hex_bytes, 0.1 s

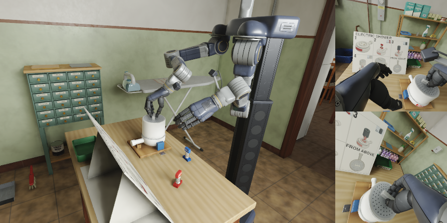R -49 369 862, -5 100 0, -100 -5 -3, 9, tips 15 34 124, 21 58 126, 4 57 125, -12 52 122, -27 53 109. L 83 320 730, -50 72 48, 69 0 73, 80, tips 15 1 125, 21 -94 125, 4 -94 125, -12 -95 122, -28 -96 106. Base. Camera 536, 2 38 93, 100 -5 0

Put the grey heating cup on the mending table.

8068018017EC81C6B9FFF8008008008008008008008008008008008008008008008008008008008008002A8800800800800800800800800800800800800800800800800800800
